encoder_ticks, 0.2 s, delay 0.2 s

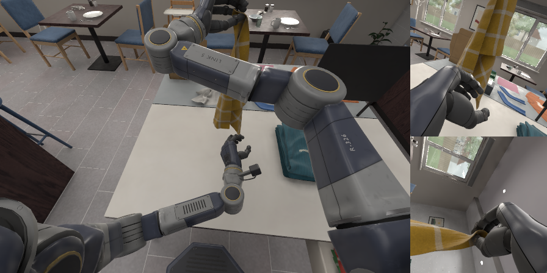R joints -13 95 -85 56 -13 -106 12, 633 -38 1427, 31 -95 -8, 87 25 42, 0, tips 16 46 121, 22 57 125, 4 54 124, -13 51 121, -28 53 109. L joints -4 17 -64 84 115 64 -34, 502 -109 1052, 71 -58 -39, -70 -65 -29, 28, tips 15 -25 124, 21 -68 125, 4 -68 125, -12 -69 121, -28 -71 110. Torso joints 729. Base. Head 5 52. Camera 109 7 1583, 61 5 -79, 9 -100 0
1897,3128,1082,2688,1905,844,2189,0,16,46,121,22,57,125,4,54,124,-13,51,121,-28,53,109,2006,2246,1314,3003,3358,2775,1661,28,15,-25,124,21,-68,125,4,-68,125,-12,-69,121,-28,-71,110,729,0,0,2048,2105,2639

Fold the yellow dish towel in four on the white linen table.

1850,3130,1078,2624,1899,823,2184,0,18,58,116,20,46,121,4,50,122,-13,51,121,-27,54,109,1922,2283,1355,2986,3414,2885,1688,28,15,-25,124,21,-68,125,4,-69,125,-12,-69,121,-28,-71,109,729,0,0,2048,2104,2639
